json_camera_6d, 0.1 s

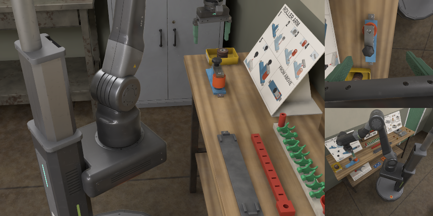R 184 -263 1576, 1 83 56, -98 13 -18, 110. Base. Camera 888, -2 -83 -56
{"arm": {"position": [0.184, -0.263, 1.576], "rotation": [0.221, 0.545, -0.809, -0.975, 0.135, -0.176], "gripper": 0.110}, "base": [0.000, 0.000, 0.000]}

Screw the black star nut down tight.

{"done": true}
